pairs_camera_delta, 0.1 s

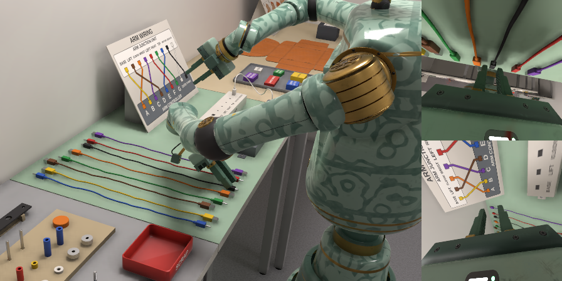R -51 -195 1529, -71 46 53, 60 79 12, 27. L 50 108 1353, 61 79 8, 40 -39 83, 21. Base. Camera 729, 7 -89 -45

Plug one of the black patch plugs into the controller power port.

R: position x=+0 y=+0 z=+0 | L: position x=-1 y=+9 z=+4 rotation rx=+0.1 ry=-0.1 rz=+0.2
